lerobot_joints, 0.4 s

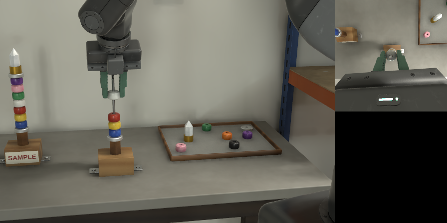R joints -29 47 85 -27 33 -118, 642 198 194, 38 -7 -92, -19 -98 0, 27. Torso joints 527. Camera -311 465 465, 88 -37 -31, -38 -92 0
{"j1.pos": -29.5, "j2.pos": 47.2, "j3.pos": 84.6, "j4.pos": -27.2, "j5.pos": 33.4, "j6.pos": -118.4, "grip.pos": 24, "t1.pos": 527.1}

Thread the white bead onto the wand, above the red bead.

{"j1.pos": -29.3, "j2.pos": 50.5, "j3.pos": 86.1, "j4.pos": -31.0, "j5.pos": 29.2, "j6.pos": -114.2, "grip.pos": 35, "t1.pos": 527.2}
